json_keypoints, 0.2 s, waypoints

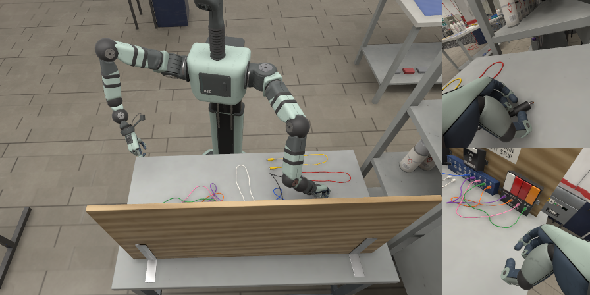R 403 -286 147, -11 41 -91, 97 26 0, 10, tips 14 24 91, 14 55 92, 5 37 62, -8 34 55. L 420 570 6, 31 41 -86, 80 -60 1, 10, tips 14 -23 91, 14 -56 92, 5 -36 63, -8 -34 56. Base. Camera 1085 257 1247, -57 -15 -81, -21 98 -3
{"right": {"points": [416.8, -335.2, 255.8, 388.9, -290.3, 147.1, 417.8, -282.5, 147.0], "thumb": [14.2, 23.5, 90.7], "index": [14.4, 55.1, 91.8], "middle": [5.5, 36.9, 61.9], "ring": [-8.4, 33.6, 55.2]}, "left": {"points": [381.9, 521.1, 109.3, 431.7, 560.8, 6.5, 407.4, 578.8, 6.1], "thumb": [14.4, -23.2, 90.8], "index": [14.3, -55.7, 91.8], "middle": [5.2, -36.3, 62.6], "ring": [-8.4, -33.7, 55.8]}, "base": [0.0, 0.0, 0.000]}

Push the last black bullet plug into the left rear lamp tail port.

{"right": {"points": [416.8, -335.2, 255.8, 388.7, -290.4, 147.0, 418.0, -282.4, 147.0], "thumb": [14.3, 23.5, 90.7], "index": [14.3, 54.9, 91.8], "middle": [5.4, 36.7, 61.9], "ring": [-8.4, 33.8, 54.6]}, "left": {"points": [382.5, 521.3, 103.6, 432.2, 561.3, 0.8, 407.6, 579.3, 0.4], "thumb": [14.5, -22.5, 91.2], "index": [14.0, -55.6, 91.6], "middle": [5.2, -36.4, 62.8], "ring": [-8.4, -33.8, 56.2]}}
